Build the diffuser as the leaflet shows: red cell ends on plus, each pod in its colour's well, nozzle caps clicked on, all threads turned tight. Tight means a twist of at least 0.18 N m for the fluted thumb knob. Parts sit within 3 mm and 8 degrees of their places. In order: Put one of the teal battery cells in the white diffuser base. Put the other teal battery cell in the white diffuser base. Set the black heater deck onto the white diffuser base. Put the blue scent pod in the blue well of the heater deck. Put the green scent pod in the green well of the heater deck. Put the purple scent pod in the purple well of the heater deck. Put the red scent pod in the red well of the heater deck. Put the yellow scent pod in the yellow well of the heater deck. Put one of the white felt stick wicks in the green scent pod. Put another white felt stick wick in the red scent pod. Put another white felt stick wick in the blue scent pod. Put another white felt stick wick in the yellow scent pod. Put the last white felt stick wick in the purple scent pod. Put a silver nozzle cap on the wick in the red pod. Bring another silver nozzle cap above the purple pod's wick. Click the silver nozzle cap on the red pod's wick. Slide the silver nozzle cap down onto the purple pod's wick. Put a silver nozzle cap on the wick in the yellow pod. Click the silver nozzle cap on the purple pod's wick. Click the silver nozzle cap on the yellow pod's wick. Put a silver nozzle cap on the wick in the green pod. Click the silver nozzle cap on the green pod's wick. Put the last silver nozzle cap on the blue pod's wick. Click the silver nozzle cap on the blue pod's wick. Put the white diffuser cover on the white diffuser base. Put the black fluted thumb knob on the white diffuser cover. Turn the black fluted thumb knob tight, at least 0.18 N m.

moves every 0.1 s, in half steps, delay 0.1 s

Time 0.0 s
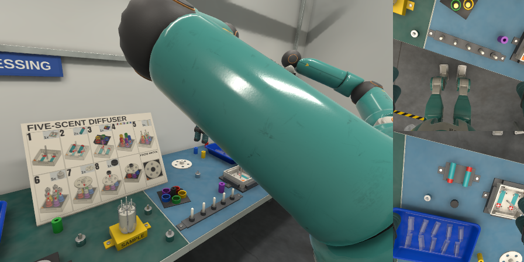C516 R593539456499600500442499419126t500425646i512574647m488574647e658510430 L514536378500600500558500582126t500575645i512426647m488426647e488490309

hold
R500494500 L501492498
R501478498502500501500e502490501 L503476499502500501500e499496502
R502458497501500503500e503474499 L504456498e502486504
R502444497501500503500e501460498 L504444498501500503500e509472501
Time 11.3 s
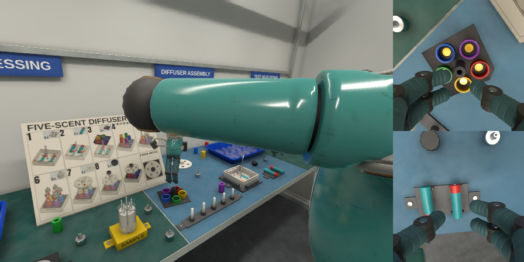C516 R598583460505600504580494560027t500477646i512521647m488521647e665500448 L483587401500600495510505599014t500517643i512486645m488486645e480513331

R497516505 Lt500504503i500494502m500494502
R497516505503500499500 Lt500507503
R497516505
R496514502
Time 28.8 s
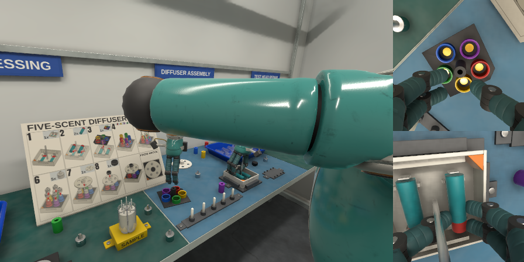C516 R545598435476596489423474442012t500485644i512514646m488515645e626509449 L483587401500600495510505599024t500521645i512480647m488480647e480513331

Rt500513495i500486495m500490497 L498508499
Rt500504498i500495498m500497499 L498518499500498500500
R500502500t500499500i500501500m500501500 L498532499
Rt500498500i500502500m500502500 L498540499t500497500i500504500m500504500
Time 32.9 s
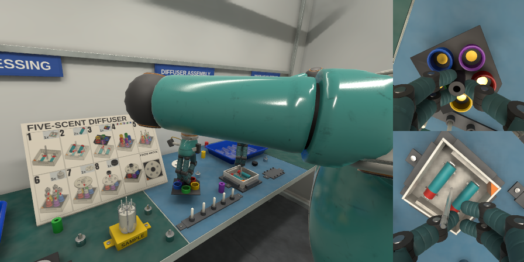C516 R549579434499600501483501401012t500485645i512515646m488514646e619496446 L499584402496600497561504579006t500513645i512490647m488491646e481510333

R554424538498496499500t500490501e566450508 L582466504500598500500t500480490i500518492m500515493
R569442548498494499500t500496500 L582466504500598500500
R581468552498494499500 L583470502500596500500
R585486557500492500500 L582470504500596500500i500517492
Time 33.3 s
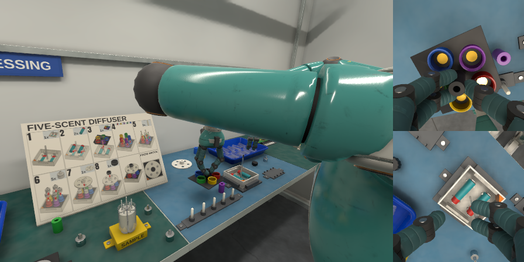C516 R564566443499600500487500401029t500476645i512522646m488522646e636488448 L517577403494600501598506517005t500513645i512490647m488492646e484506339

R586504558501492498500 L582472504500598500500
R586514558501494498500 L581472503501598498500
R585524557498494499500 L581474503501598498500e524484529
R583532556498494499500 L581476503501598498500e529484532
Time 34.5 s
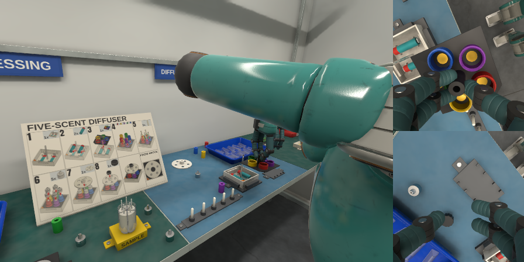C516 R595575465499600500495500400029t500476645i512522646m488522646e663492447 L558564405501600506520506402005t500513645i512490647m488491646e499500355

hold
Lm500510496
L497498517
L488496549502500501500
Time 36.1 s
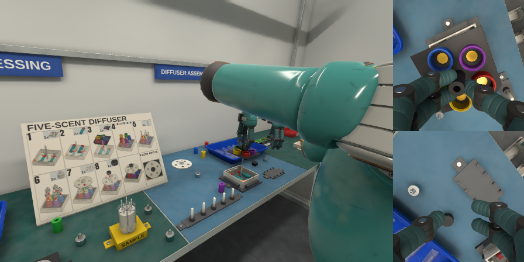C516 R595575465499600500495500400029t500476645i512522646m488522646e663492447 L551566434499600508521508403006t500513645i512490647m488491647e512504366

L500514500
L500516500
L500516500
L500524500
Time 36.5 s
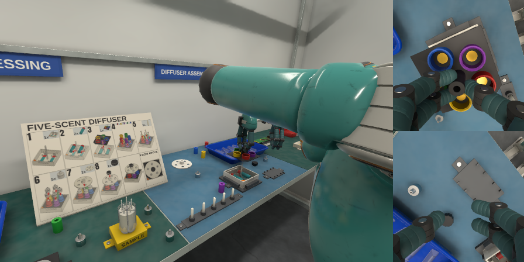C516 R595575465499600500495500400029t500476645i512522646m488522646e663492447 L551569434499600509521509403006t500513645i512490647m488491647e512505365

L500538500
L500550500
L500554500
L498554499
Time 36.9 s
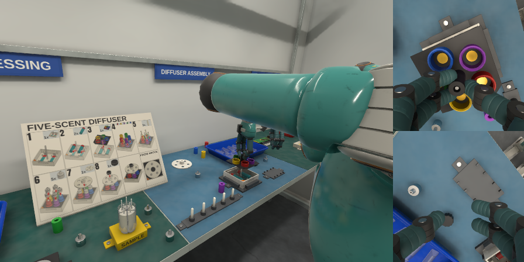C516 R595575465499600500495500400029t500476645i512522646m488522646e663492447 L551579434499600509521509403006t500513645i512490647m488491647e513511366

L501552498
L500538500
hold
L500502500
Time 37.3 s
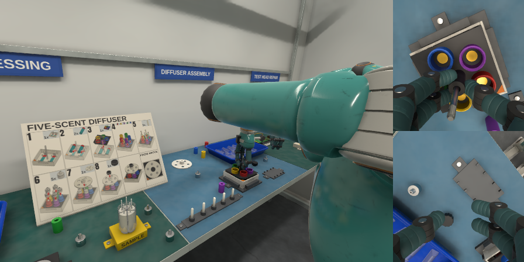C516 R595575465499600500495500400029t500476645i512522646m488522646e663492447 L551587434499600509521509403006t500513645i512490647m488491647e513516366

hold
hold
L500500500499498502500
L500502500
L500504500
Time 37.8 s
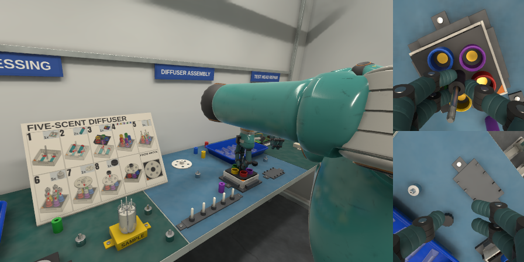C516 R595575465499600500495500400029t500476645i512522646m488522646e663492447 L551588434499600508522509403006t500513645i512490647m488491647e514516366

L500504500
L499502502
hold
L501502498
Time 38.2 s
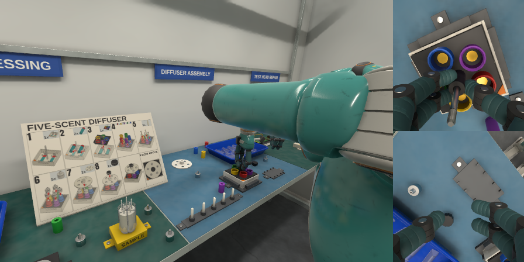C516 R595575465499600500495500400029t500476645i512522646m488522646e663492447 L551588434499600508522508403006t500513645i512490647m488491647e514516366

hold
hold
L502500501
L501500503
L499500502
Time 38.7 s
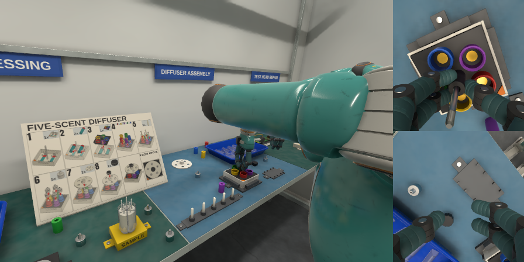C516 R595575465499600500495500400029t500476645i512522646m488522646e663492447 L551589434499600508522508403006t500513645i512490647m488491647e514516366

L498502499
L501504498
L501506498
L500508500
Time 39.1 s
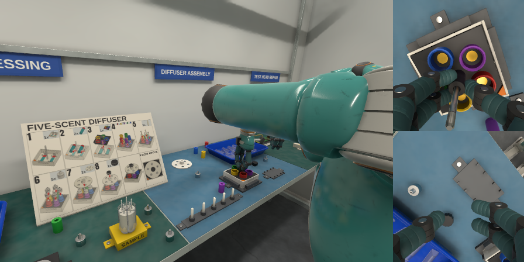C516 R595575465499600500495500400029t500476645i512522646m488522646e663492447 L551589434499600508522508403006t500513645i512490647m488491647e514517366

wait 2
Lt500489495i500510495m500509496
Lt500496499i500504499m500503499
Lt500501500i500499500m500499500
Lt500502500i500498500m500498500
Lt500503500i500497500m500497500
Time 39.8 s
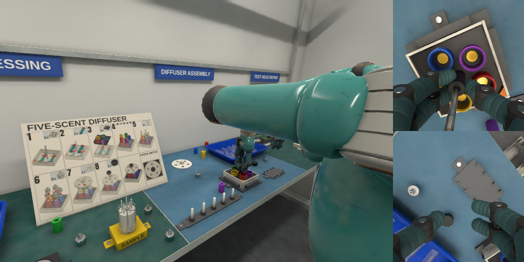C516 R595575465499600500495500400029t500476645i512522646m488522646e663492447 L551590434499600508522508403009t500515645i512488647m488490647e514517366

Lt500504500i500496500m500496500
Lt500510500i500489500m500487500
Lt500510500i500491500m500489500
Lt500510500m500493500
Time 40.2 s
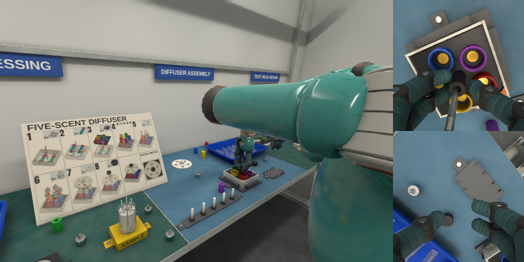C516 R595575465499600500495500400029t500476645i512522646m488522646e663492447 L551590434499600508522508403026t500523645i512480647m488480647e514517366

Lt500502500
Lt500498500
Lt500496500
hold
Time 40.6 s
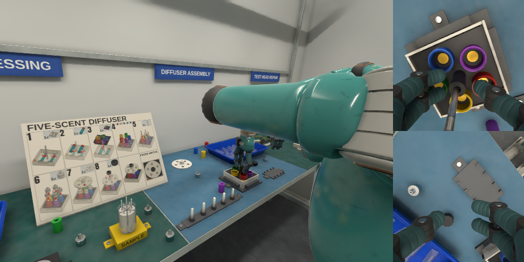C516 R595575465499600500495500400029t500476645i512522646m488522646e663492447 L551590434499600508522508403030t500524645i512478647m488478647e514517366

hold
R496502500
R474506493500502500500
R448510484497504501500e451502510 L500496500
R427512478497508501500 L500480500
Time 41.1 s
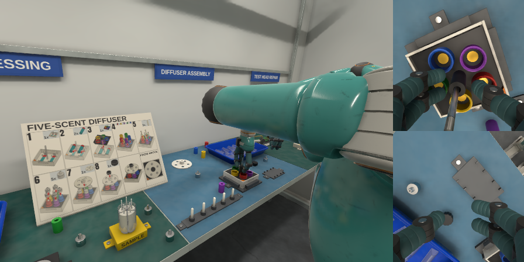C516 R591576464499600500494500400029t500476645i512522646m488522646e658493448 L551590434498600508522508403028t500523645i512478647m488478647e514517366

R414514475497512501500 L498456499m500499500
R411518473497514501500 L494434494
R410518475497514501500 L489418488498496499500
R410518475497512501500 L469416471497474498500
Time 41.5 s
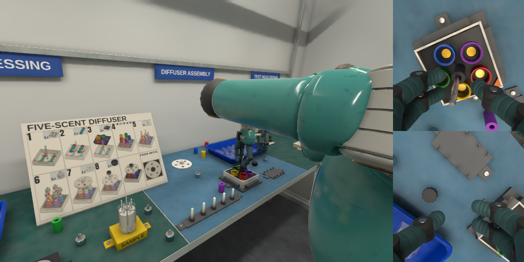C516 R572579458499600498485497401029t500476645i512522646m488522646e640496450 L550579433498600509523509403029t500523645i512478647m488478647e511509365

R411518473497512501500 L450426452497448498500
R411518473497512501500 L433452437497426498500
R414520475497512501500 L424480429495412497500
R427520478499510502500 L422502425495406497500
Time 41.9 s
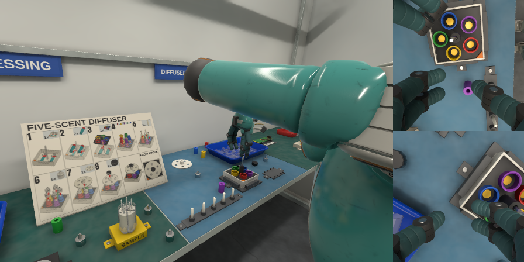C516 R552583452499600495476495403029t500476645i512522646m488522646e621502447 L538565421497600506562506422029t500523645i512478647m488477647e497501354

R441518482499506502500 L420514427496404495500
R468510492 L422526428498406496500
L424532429498412496500
L435532438498432496500e454506429
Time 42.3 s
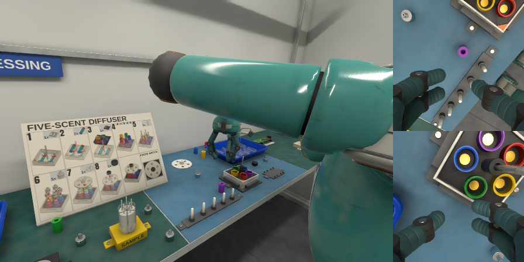C516 R542586449498600494472494404029t500476645i512522646m488522646e613505445 L521569405498600502598502482029t500523645i512478647m488477647e484503337

R500500500 L447530448499454497500e466504441
L471520470501478498500
L491504492500494500500
hold
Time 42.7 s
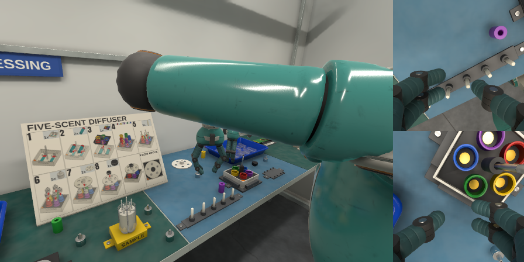C516 R542586449498600494472494404029t500476645i512522646m488522646e613505445 L512574396500600503599500511029t500523645i512478647m488477647e479503329

L501500503
hold
B507498500
B520495499
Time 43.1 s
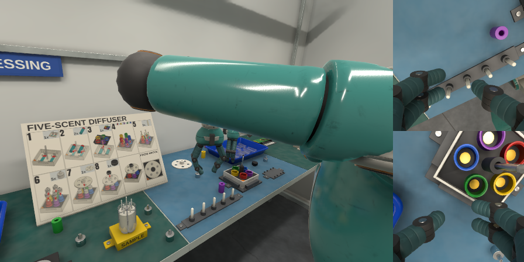C516 R542586449498600494472494404029t500476645i512522646m488522646e613505446 L511574396499600502599500512029t500523645i512478647m488477647e479503330

B534492499
B545490499
B553488498
R499500502 B557486498
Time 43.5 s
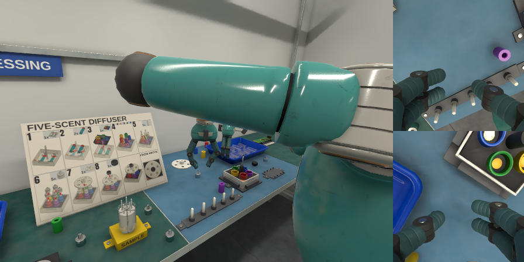C516 R535586464498600494472494404029t500476645i512522646m488522646e605505463 L504574411499600502599500511029t500523645i512478647m488477647e470503348

B557486498
B554487499
B547489499
B537491499
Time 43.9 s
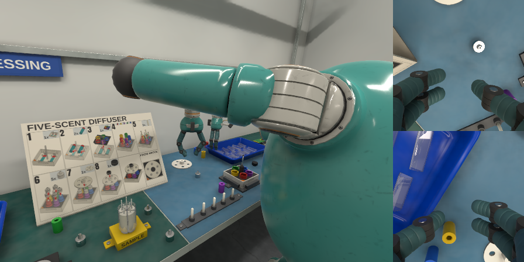C516 R524586488498600494471494404029t500476645i512522646m488522646e595505485 L494574435499600502599500511029t500523645i512478647m488477647e460503371

B524494499
B511498499
hold
hold
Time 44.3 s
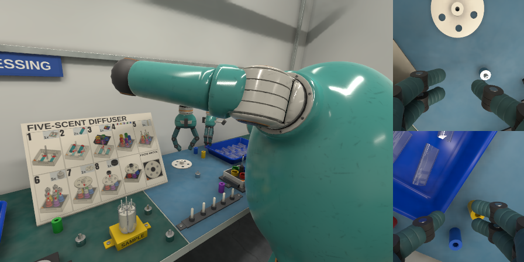C516 R521586497498600494471494404029t500476645i512522646m488522646e592505491 L490574444500600501599500510029t500523645i512478647m488477647e457503377

hold
hold
hold
hold
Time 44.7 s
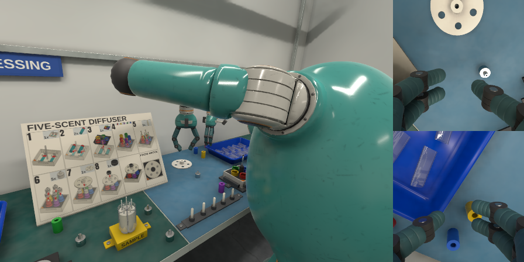C516 R521586496498600494471494404029t500476645i512522646m488522646e593505491 L490574443499600502599500510029t500523645i512478647m488477647e457503377

hold
R481504507
R461510518
R443516524
